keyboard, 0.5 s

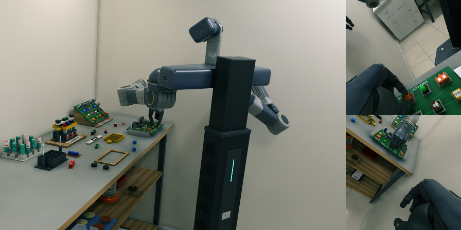R 340 488 2015, 0 100 0, -93 0 36, 11, tips 14 28 124, 15 66 125, 7 43 74, -10 40 66, -21 39 60. L -46 606 2013, 1 100 0, -97 1 24, 3, tips 16 -33 124, 16 -57 126, 7 -45 62, -11 -42 56, -22 -42 51. Base. Camera 650, 2 26 97, 100 -9 0

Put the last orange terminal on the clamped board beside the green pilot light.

L> f17 s1 x3 thumb 3 -22 -12 index 5 20 -13 middle 0 0 2 ring 0 0 1
